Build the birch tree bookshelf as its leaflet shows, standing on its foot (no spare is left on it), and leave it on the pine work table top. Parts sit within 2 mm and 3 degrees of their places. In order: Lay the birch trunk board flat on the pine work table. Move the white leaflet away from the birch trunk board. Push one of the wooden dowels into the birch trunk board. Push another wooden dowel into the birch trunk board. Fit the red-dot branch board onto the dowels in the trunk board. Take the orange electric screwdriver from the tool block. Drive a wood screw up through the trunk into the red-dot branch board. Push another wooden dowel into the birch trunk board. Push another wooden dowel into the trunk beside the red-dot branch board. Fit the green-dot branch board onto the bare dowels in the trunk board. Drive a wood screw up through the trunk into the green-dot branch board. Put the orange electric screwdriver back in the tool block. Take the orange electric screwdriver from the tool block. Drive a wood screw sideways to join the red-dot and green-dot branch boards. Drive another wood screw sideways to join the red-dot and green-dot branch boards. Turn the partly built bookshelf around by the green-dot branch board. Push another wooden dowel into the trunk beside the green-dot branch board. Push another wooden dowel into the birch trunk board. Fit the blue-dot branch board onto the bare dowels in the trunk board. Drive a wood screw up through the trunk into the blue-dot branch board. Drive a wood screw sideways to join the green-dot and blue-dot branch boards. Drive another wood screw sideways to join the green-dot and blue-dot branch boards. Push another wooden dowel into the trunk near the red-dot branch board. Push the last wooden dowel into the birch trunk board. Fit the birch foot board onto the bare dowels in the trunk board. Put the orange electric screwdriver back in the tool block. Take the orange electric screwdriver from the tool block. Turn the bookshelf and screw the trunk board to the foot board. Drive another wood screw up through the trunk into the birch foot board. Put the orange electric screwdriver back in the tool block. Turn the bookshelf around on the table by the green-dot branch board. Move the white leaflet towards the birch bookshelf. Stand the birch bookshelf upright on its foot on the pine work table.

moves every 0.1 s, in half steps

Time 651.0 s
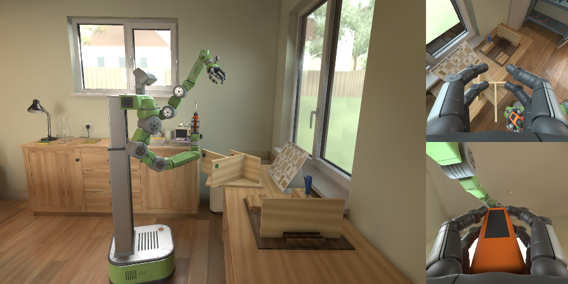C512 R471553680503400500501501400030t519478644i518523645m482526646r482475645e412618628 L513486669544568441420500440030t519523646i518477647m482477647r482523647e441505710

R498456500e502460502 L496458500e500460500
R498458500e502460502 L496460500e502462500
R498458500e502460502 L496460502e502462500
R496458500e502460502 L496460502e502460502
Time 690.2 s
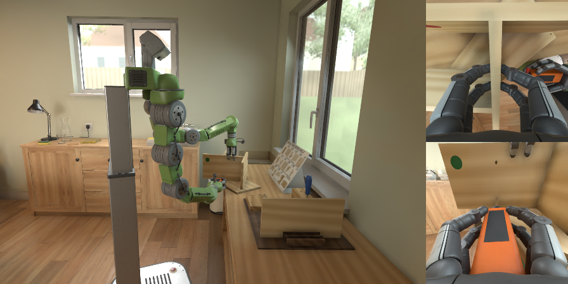C512 R512648630523505597597498477029t519478644i518523644m482526646r482475646e460610513 L535617659503600503474503403008t518510644i518487646m482487645r482511644e468572623

hold
hold
R510492526
R508492522
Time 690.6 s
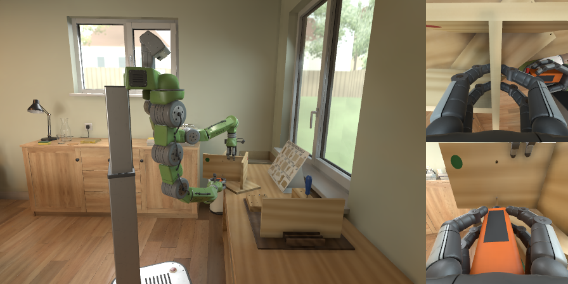C512 R512648630523505597597497477029t519478644i518523644m482526646r482475646e460610513 L535617659503600503474503404008t518510644i518487646m482487645r482511644e468572623

R506494514
R504496504
R500498490
R498498474
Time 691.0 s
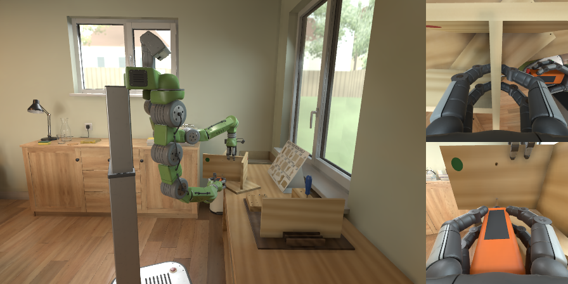C512 R512647629523505597597498477029t519478644i518523644m482526646r482475646e459610511 L535617659503600502474503404008t518510644i518487646m482488645r482511644e467572623

R498492456494500504500
R502478448490500506500
R508460444484500506500
R518442442476500508500
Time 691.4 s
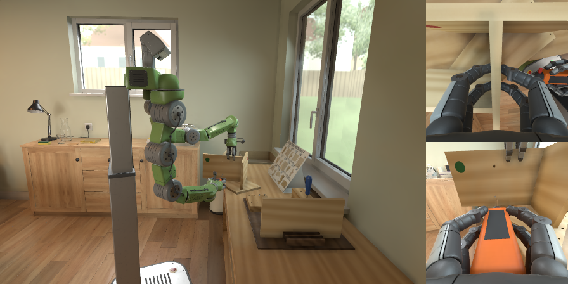C512 R512643618523512597597500477029t519478644i518523645m482526646r482475646e452609502 L535617659503600502474503404008t518510644i518487646m482488645r482511644e468572623

R526426440470500508500
R534418438468500510500
R538414438466502510500
R542410442466502510500
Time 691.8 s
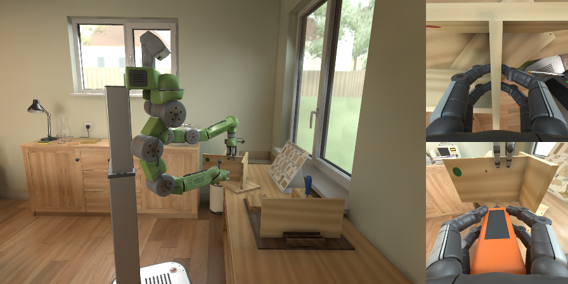C512 R517627605521535591597500477029t520478644i518523645m482526646r482475646e446599498 L535617659503600502474503404008t518510644i518487646m482488645r482511644e468572623

R546410446466502510500i500451469
R550412448466500510500
R556416452466500510500
R564418456464500510500
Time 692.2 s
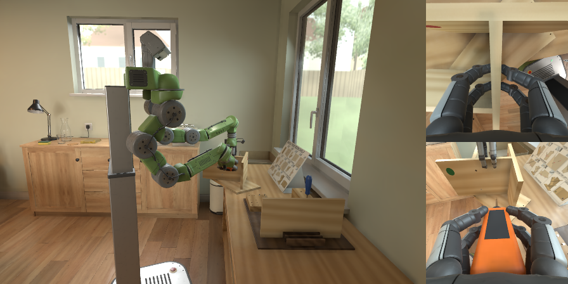C512 R525611595520555581597501476029t520478644i518523645m482526646r482475646e452592504 L535617659503600502474503404008t518510644i518487646m482488645r482511644e468572623

R570428460464500510500
R576440462462500510500
R580456466462500512500
R586470472462500512500
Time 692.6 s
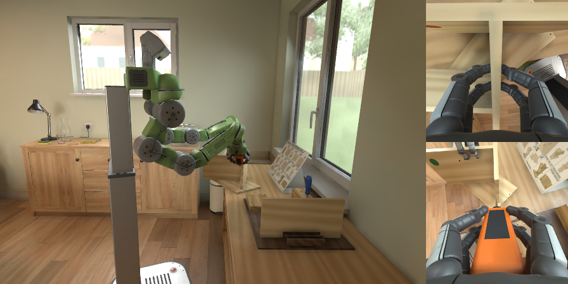C512 R542597584515577562597502475029t520478644i518523645m482526646r482475646e471581514 L535617659503600502474503404008t518510644i518487646m482488645r482511644e467572623

R586488474462498510500
R586502476462498510500
R582516474462500510500
R578522472462500508500
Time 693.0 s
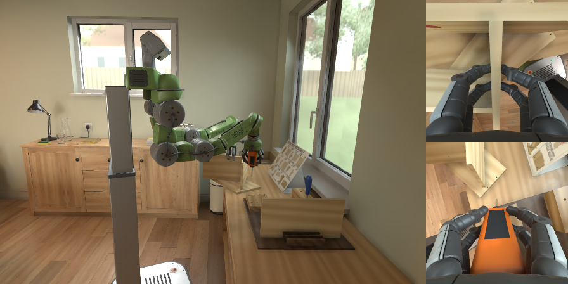C512 R559598578508592539597502475029t520478644i518523645m482526646r482475646e490568523 L535617659503600502474503404008t518510644i518487646m482488645r482511644e467572623

R572528468462500508500
R566528466462500510500
R560528462464500510500
R554526460464500508500
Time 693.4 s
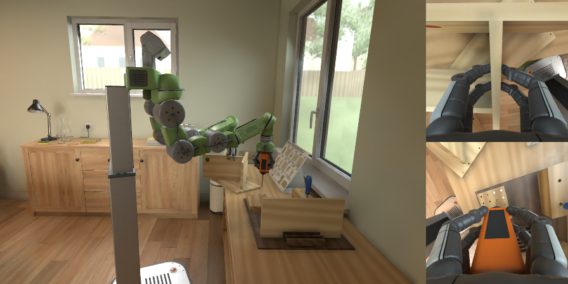C512 R573604570501599512596503474029t520478644i518523645m482526646r482475646e505559530 L535617659503600502474503404008t518510644i518487646m482488645r482511644e467572623

R542528464470500506500
R530528474478500504500
R518530484488498502500
R508530494494498500500
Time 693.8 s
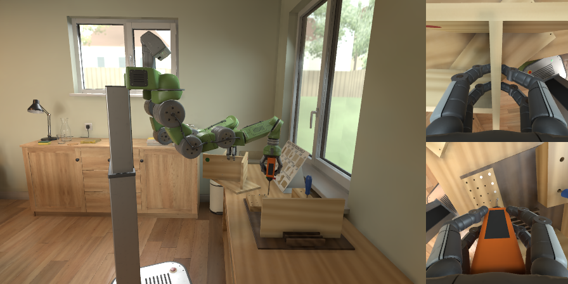C512 R579609563497600496596502473029t520478644i518523645m482526646r482475646e513556533 L535617659503600502474503404008t518510644i518487646m482488645r482511644e467572623

R502524500
R500516504
R502508502
hold
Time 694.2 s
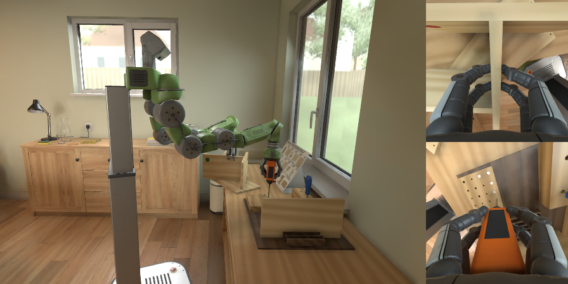C512 R579613563497600494596501473029t520478644i518523645m482526646r482475646e513559534 L535617659503600502474503404008t518510644i518487646m482488645r482511644e467572623

hold
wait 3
R500498500
hold
hold
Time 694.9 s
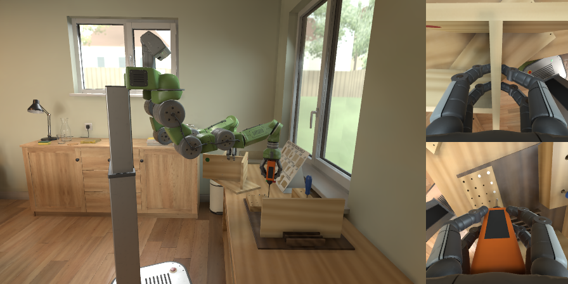C512 R579613563497600495596501473029t520478644i518523645m482526646r482475646e512559533 L535617659503600502474503404008t518510644i518487646m482488645r482511644e467572623

R502500500
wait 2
R502500498
R502502498
R502504496
R502506494
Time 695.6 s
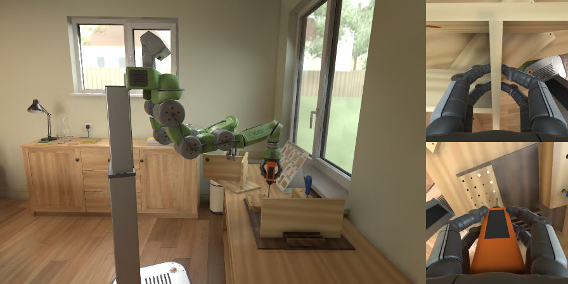C512 R579613562497600495596501474029t520478644i518523645m482526646r482475646e512559533 L535617659503600502474503404008t518510644i518487646m482488645r482511644e467572623

R502506494
R502506496
R502504496
hold
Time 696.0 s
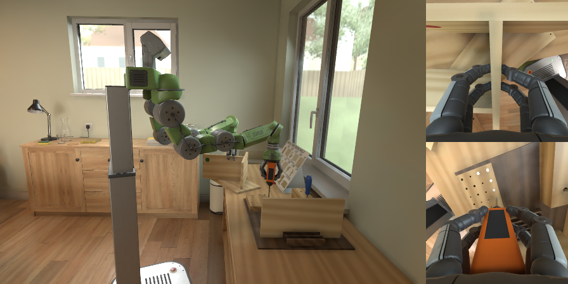C512 R579614561497600495596501474029t520478644i518523645m482526646r482475646e512560532 L535617659503600502474503404008t518510644i518487646m482488645r482511644e467572623

hold
Ri501451468r501550469
R502502500
R502504500
R502506500
R502508502
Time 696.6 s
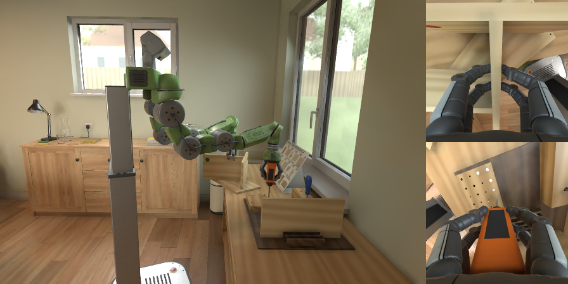C512 R579615561497600495596501474029t520478644i518523645m482526646r482475646e512560532 L535617659503600502474503403008t518510644i518487646m482488645r482511644e467572623

R502508502
R502508500
R502512500
R502514500
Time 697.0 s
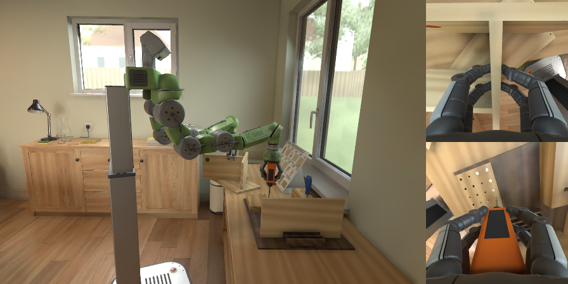C512 R579616561498600495596501473029t520478644i518523645m482526646r482475646e512561532 L535617659503600502474503404008t518510644i518487646m482488645r482511644e467572623

R500516500
hold
hold
hold
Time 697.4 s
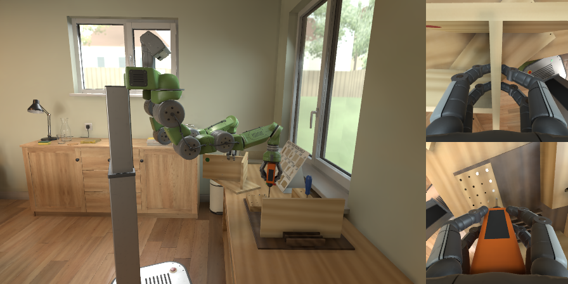C512 R579616561498600495596501474029t520478644i518523645m482526646r482475646e512561532 L535617659503600502474503404008t518510644i518487646m482488645r482511644e468572623

hold
hold
hold
hold
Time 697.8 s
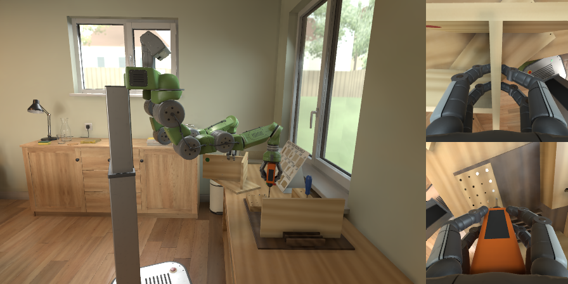C512 R579616561498600495596501474029t520478644i518523645m482526646r482475646e512561532 L535617659503600502474503404008t518510644i518487646m482488645r482511644e468572623

R502510500
R502506500
R502502498
R502498498
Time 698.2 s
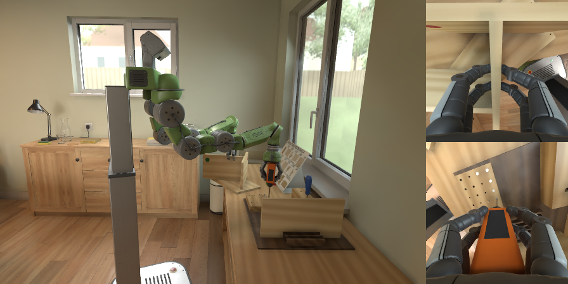C512 R579616561497600495596501474029t520478644i518523645m482526646r482475646e512561532 L535617659503600502474503404008t518510644i518487646m482488645r482511644e467572623

R502490500
R502482500
R502476502
R502476502i501451468m501449469r501550469
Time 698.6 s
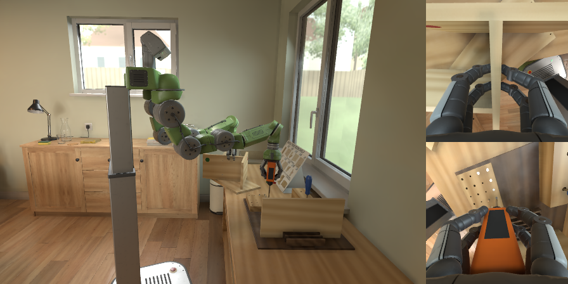C512 R579613561497600495596501474029t520478644i518523645m482526646r482475646e512559532 L535617659503600502474503403008t518510644i518487646m482488645r482511644e467572623

R504472500e502488500
R504468500i501451468m501449469r501550469e502486500
R504468500i501451467m501449469r501550469e504484500
R502468502
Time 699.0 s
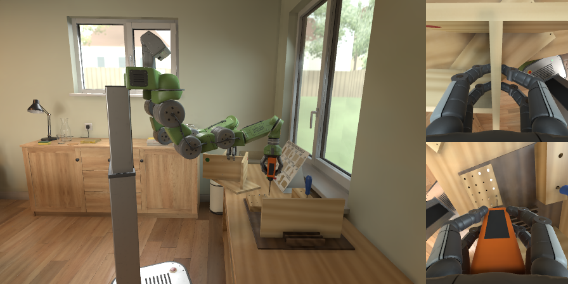C512 R579607561497600495596501474029t520478644i518523645m482526646r482475646e512556532 L535617659503600502474503404008t518510644i518487646m482488645r482511644e467572623

R502474502
R504480500
R502490500
Ri501451467m501449469r501550469
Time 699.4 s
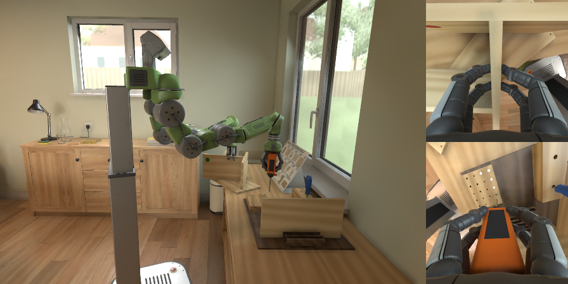C512 R579603561497600495596501474029t520478644i518523645m482526646r482475646e513553533 L535617659503600502474503404008t518510644i518487646m482488645r482511644e467572623

Ri501451467m501449469r501550469
Ri501451467m501449469r501550469
Ri501451467m501449469r501550469
R502508500i501451467m501449469r501550469
R502516502t498534483i501451467m501449469r501550469
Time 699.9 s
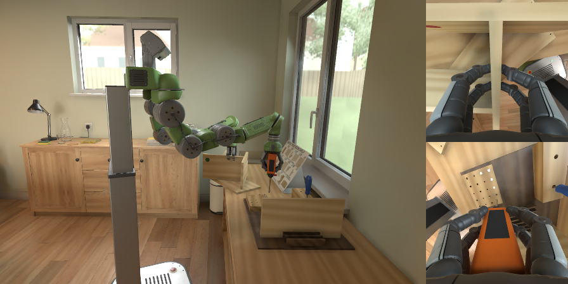C512 R579604561497600494596501473029t520478644i518523645m482526646r482475646e513554533 L535617659503600502474503404008t518510644i518487646m482488645r482511644e467572623

R502524502i501451467m501449469r501550469
R502528502i501451467m501449469r501550469
R500528500t499534482i501451467m501449469r501550469
R500524502i501451467m501449469r501550469
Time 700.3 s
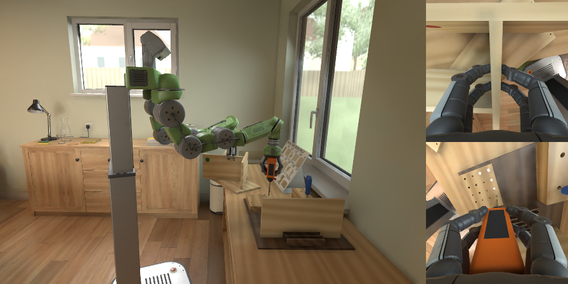C512 R579609561497600495596501473029t519478645i518523645m482526646r482475646e512557533 L535617659503600502474503404008t518510644i518487646m482488645r482511644e467572623

R500520502i501451467m501449469r501550469
R502518502i501451467m501449469r501550469
R502512500i501451467m501449469r501550469
R502506500i501451467m501449469r501550469
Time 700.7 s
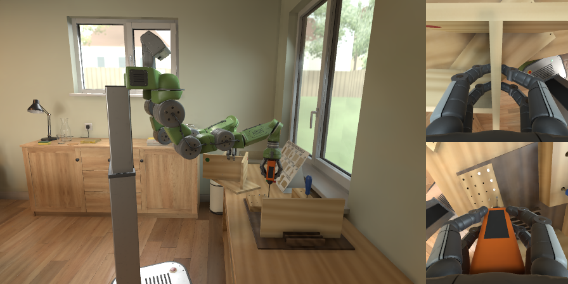C512 R579612561497600495596501474029t519478645i518523645m482526646r482475646e512559532 L535617659503600502474503404008t518510644i518487646m482488645r482511644e467572623

R502504500i501451467m501449469r501550469
Ri501451467m501449469r501550469
Ri501451467m501449469r501550469
Ri501451467m501449469r501550469
Ri501451467m501449469r501550469
Ri501451467m501449469r501550469
R504504502i501451467m501449469r501550469
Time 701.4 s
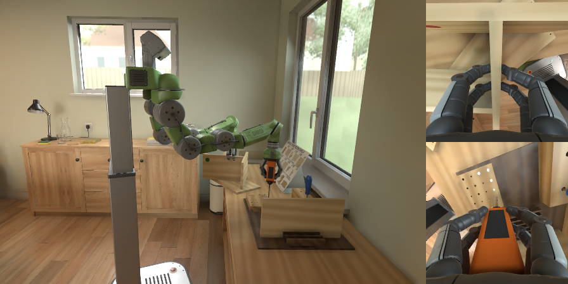C512 R579613561497600495596501474029t519478645i518523645m482526646r482475646e512559532 L535617659503600502474503404008t518510644i518487646m482488645r482511644e467572623

R504506502
R504508500
R504508500
R504510500
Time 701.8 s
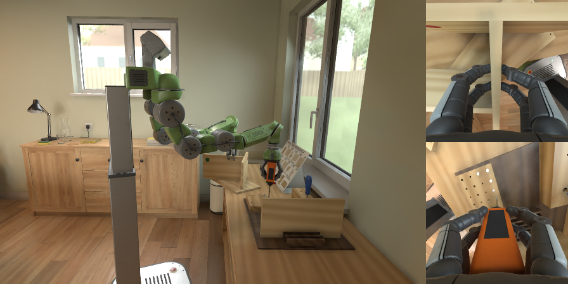C512 R579614561497600495596501474029t519478645i518523645m482526646r482475646e512560532 L535617659503600502474503404008t518510644i518487646m482488645r482511644e467572623

R502508500
R502508500
R502508502
R502510502
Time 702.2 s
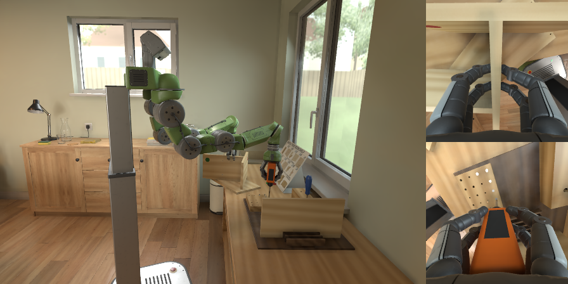C512 R580615561497600495596501473029t519478645i518523645m482526646r482475646e512561533 L535617659503600502474503404008t518510644i518487646m482488645r482511644e467572623

R500512500
R500514500
R502516500
hold
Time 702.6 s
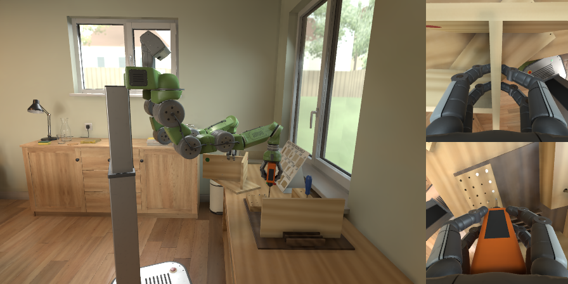C512 R580616561498600495596501473029t519478644i518523645m482526646r482475645e512561533 L535617659503600502474503404008t518510644i518487646m482488645r482511644e468572623

R500516498
R500516498
hold
hold
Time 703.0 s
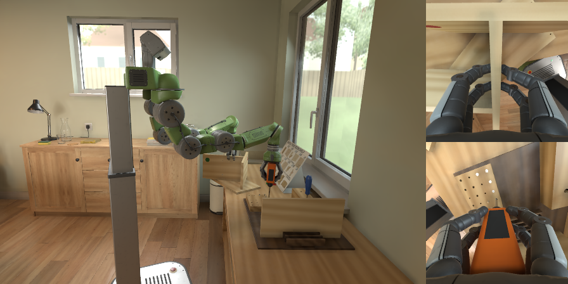C512 R580616561497600495596501474029t519478644i518523645m482526646r482475646e512561533 L535617659503600502474503404008t518510644i518487646m482488645r482511644e468572623

hold
hold
R502510498
R502508498
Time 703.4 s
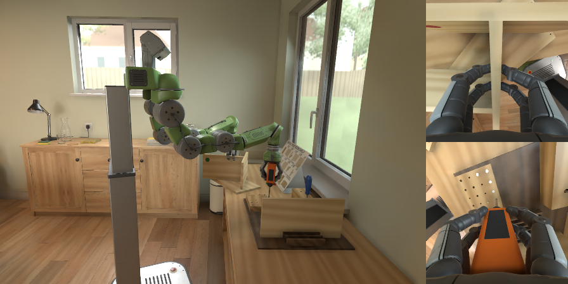C512 R580616561497600495596501474029t519478644i518523645m482526646r482475646e512561533 L535617659503600502474503404008t518510644i518487646m482488645r482511644e468572623

R502502498
R502498498
R502490500
R502482502
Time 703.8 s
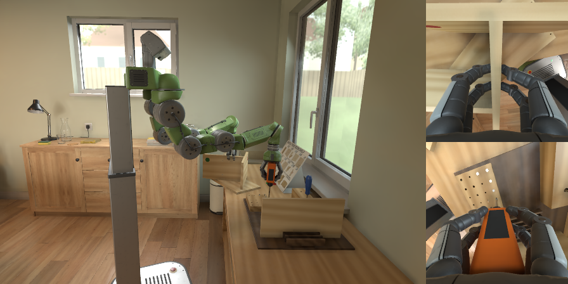C512 R579615561497600495596502474029t519478645i518523645m482526646r482475646e512561532 L535617659503600502474503404008t518510644i518487646m482488645r482511644e467572623

R502478502
R502476500
R504472500
R504468500
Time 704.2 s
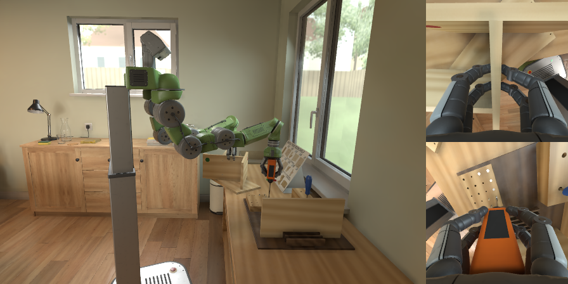C512 R580610561497600495596501474029t519478645i518523645m482526646r482475646e512558533 L535617659503600502474503404008t518510644i518487646m482488645r482511644e467572623

R504466500
R502468500
R502474502
R502482502
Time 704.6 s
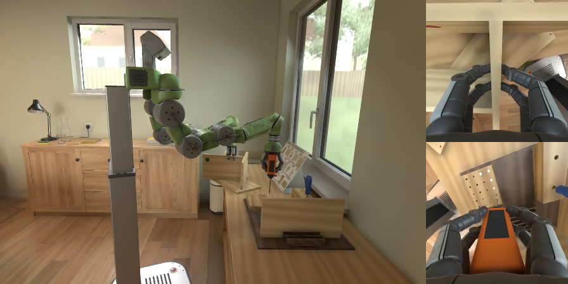C512 R580603561497600495596501474029t519478645i518523645m482526646r482475646e513553533 L535617659503600502474503404008t518510644i518487646m482488645r482511644e467572623

R502490500e502498500
Re500502500
hold
hold
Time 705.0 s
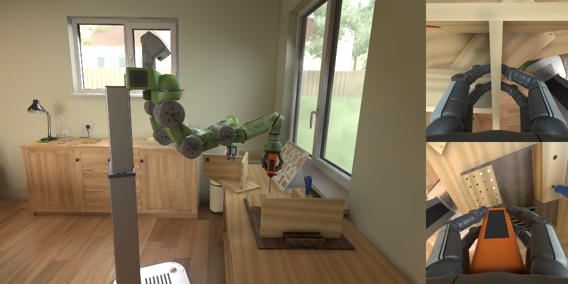C512 R580603561497600495596501473029t519478645i518523645m482526646r482475646e513553533 L535617659503600502474503403008t518510644i518487646m482488645r482511644e467572623

R494494518508500498500 L492550486
R486488534520500494500t499535482i501451466m501450470r501550470
R474486546528500492500 L492548486
R464486552534500492500
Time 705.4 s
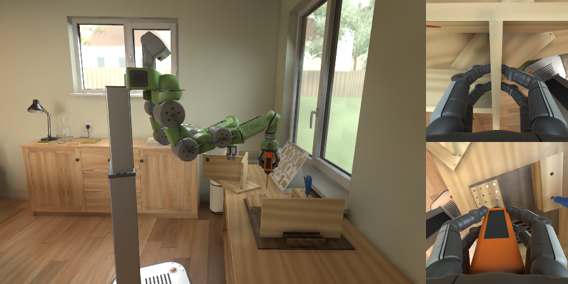C512 R576600569502600510596501474029t519478645i518523645m482526646r482475646e508556531 L535617659503600502474503403008t518511644i518487646m482488645r482511644e467572623

R452486552536500492500
R440490548538500492500
R428496540538500492500
R418502530538500492500
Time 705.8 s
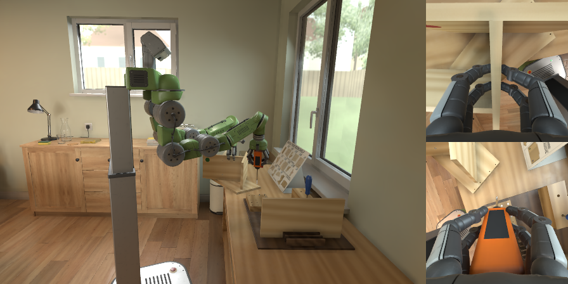C512 R562598579509593536596501474029t519478645i518523645m482526646r482475646e494565525 L535617659503600502474503403008t518511644i518487646m482488645r482511644e467572623

R412510522538498492500
R408518514538498492500
R408528506538500492500
R412536502538500494500
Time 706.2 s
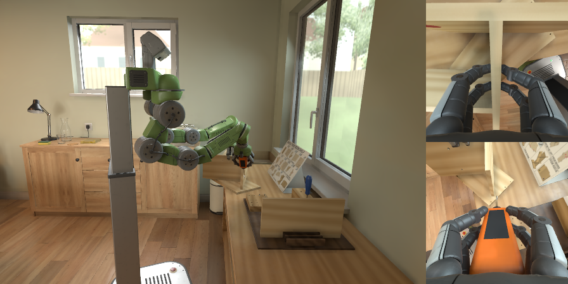C512 R545601582514581557597501474029t519478645i518523645m482526646r482475646e472577514 L535617659503600502474503403008t518510644i518487646m482488645r482511644e468572623

R420542502536498494500
R428546504536498492500
R438550508538498492500
R446550514538500492500
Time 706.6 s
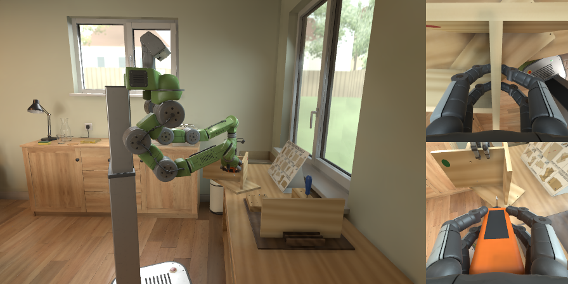C512 R528611584519558579597502476029t519478645i518523645m482526646r482475646e450586504 L535617659503600502474503403008t518510644i518487646m482488645r482511644e468572623

R454546524538500492500
R458542536538500490500
R460536552538500490500
R458532564538500492500
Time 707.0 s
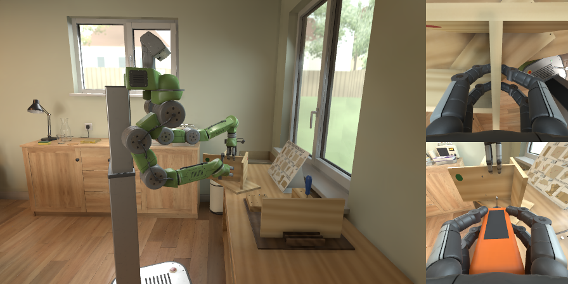C512 R518618593522533592597502476029t519478645i518523644m482526646r482475646e439592497 L535617659503600502474503403008t518510644i518487646m482488645r482511644e468572623

R458526574538498492500
R458522580534498492500
R466516576528500494500
R476512566522500496500
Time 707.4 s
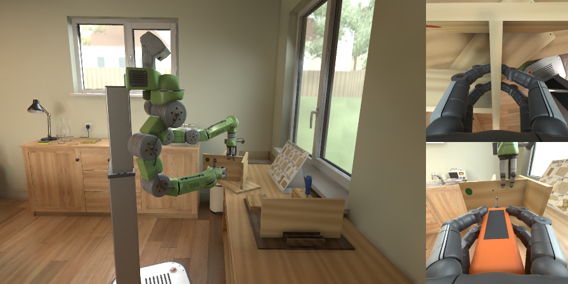C512 R510621608524510597597502476029t519478645i518523644m482526646r482475646e442599494 L535617659503600502474503403008t518510644i518487646m482488645r482511644e468572623

R488506550512500496500
R498500536506498498500
R504498524
R506500514
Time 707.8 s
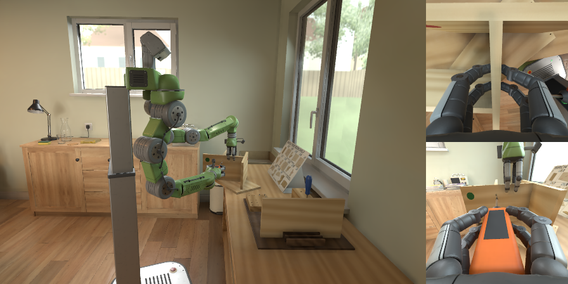C512 R509622615523505597597502477029t519478645i518523644m482526646r482475646e447603496 L535617659503600502474503403008t518510644i518487646m482488645r482511644e468572623

R504500508
hold
hold
hold
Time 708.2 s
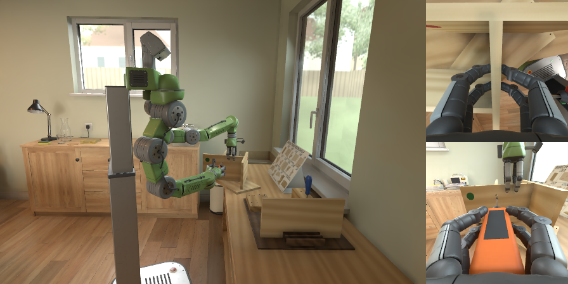C512 R509622615523505597597502477029t519478645i518523644m482526646r482475646e447603497 L535617659503600502474503403008t518510644i518487646m482488645r482511644e468572623

R502500506
R504502510498500500500
R506502514
R506502516
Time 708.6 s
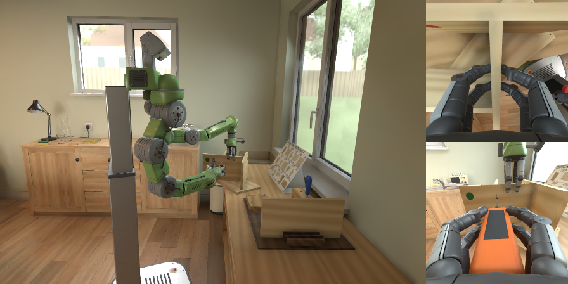C512 R510622617523506597597501477029t519478645i518523644m482526646r482475646e448603498 L535617659503600502474503403008t518510644i518487646m482488645r482511644e468572623

R506500516
R506500514498500502500
R506500512
R504502510
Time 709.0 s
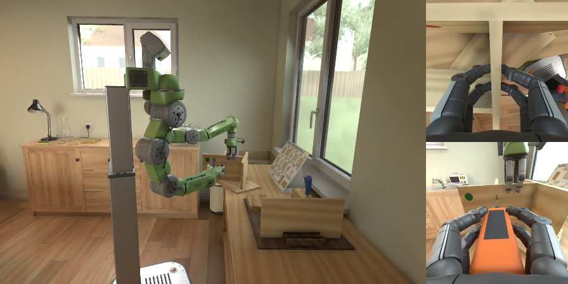C512 R510622620523507597597502477029t519478645i518523644m482526646r482475646e450603500 L535617659503600502474503403008t518510644i518487646m482488645r482511644e468572623

R504500508
R504500508
R506500510
R506500510
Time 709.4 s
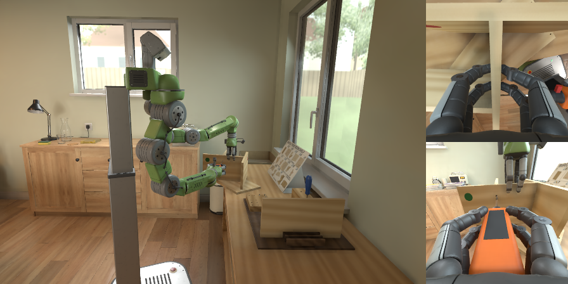C512 R510622621523507597597502477029t519478645i518523644m482526646r482475646e451603500 L535617659503600502474503403008t518510644i518487646m482488645r482511644e468572623

R506500514
R506498516
R508496516
R506502508
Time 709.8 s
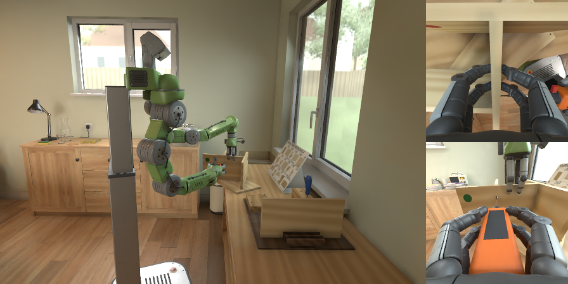C512 R511622624523507597597502477029t519478645i518523644m482526646r482475646e452603502 L535617659503600502474503403008t518511644i518487646m482488645r482511644e467572623

L492546486
hold
hold
hold
R502500502 L492550486
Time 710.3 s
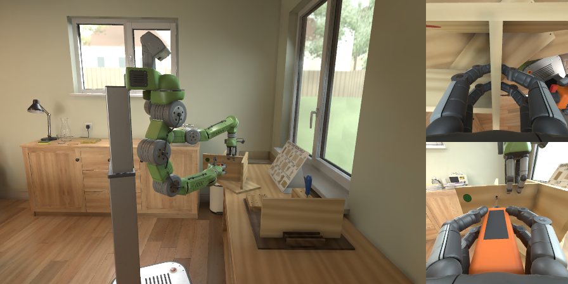C512 R511622624523507597597502477029t519478645i518523644m482526646r482475646e452603502 L535617659503600502474503403008t518510644i518487646m482488645r482511644e467572623

R502498506 L492552486
R504498508 L492554486
R506500510 L492556486
R506502510
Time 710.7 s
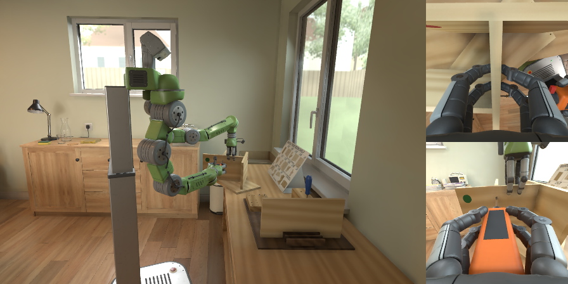C512 R511621625523507597597502477029t519478645i518523644m482526646r482475646e453603503 L535617659503600502474503403008t518510644i518487646m482488645r482511644e467572623

R506500510
R506500512
hold
R506500512
